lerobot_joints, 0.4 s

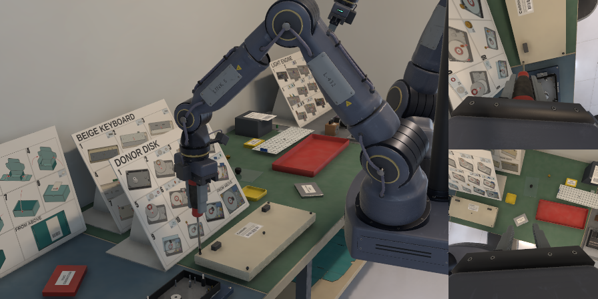R joints 52 -27 26 104 8 73 -39, 327 -327 463, 39 5 -92, 15 -99 1, 38. L joints -14 39 -22 96 -8 47 -117, 494 231 166, 0 0 -100, -87 49 0, 29. Torso joints 588. Base. Camera -45 1360 754, 36 -87 -34, -93 -37 -2
{"right_j1.pos": 51.9, "right_j2.pos": -27.1, "right_j3.pos": 25.8, "right_j4.pos": 104.2, "right_j5.pos": 7.8, "right_j6.pos": 72.5, "right_j7.pos": -39.1, "right_grip.pos": 35, "left_j1.pos": -14.4, "left_j2.pos": 39.0, "left_j3.pos": -22.4, "left_j4.pos": 95.6, "left_j5.pos": -8.2, "left_j6.pos": 46.5, "left_j7.pos": -116.7, "left_grip.pos": 26, "t1.pos": 588.1, "forward.pos": 0.0, "left.pos": 0.0, "turn_left.pos": 0.0}

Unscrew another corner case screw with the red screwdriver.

{"right_j1.pos": 51.9, "right_j2.pos": -27.1, "right_j3.pos": 25.8, "right_j4.pos": 104.0, "right_j5.pos": 7.7, "right_j6.pos": 72.7, "right_j7.pos": -39.1, "right_grip.pos": 35, "left_j1.pos": -24.4, "left_j2.pos": 42.4, "left_j3.pos": -37.2, "left_j4.pos": 96.5, "left_j5.pos": 5.8, "left_j6.pos": 45.6, "left_j7.pos": -70.6, "left_grip.pos": 0, "t1.pos": 587.4, "forward.pos": 0.0, "left.pos": 0.0, "turn_left.pos": 0.0}
